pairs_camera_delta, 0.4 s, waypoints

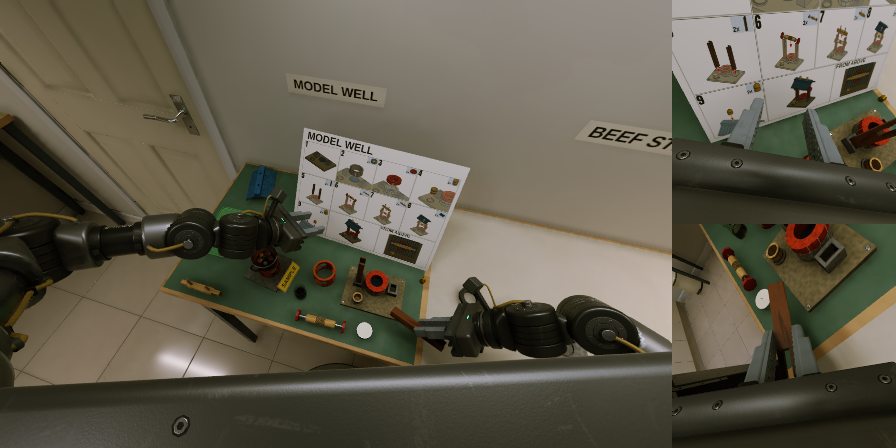R 192 230 598, -69 25 68, 60 -33 73, 19. L -59 -3 687, 64 -13 76, 63 66 -42, 46. Base. Camera 709, 0 -56 -83

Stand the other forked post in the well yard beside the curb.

R: position x=-1 y=-11 z=-5 rotation rx=-12.3 ry=+4.4 rz=+12.6 grip=-19 | L: position x=+0 y=+0 z=+0 | base forward=+0 left=+0 turn_left=+0.0
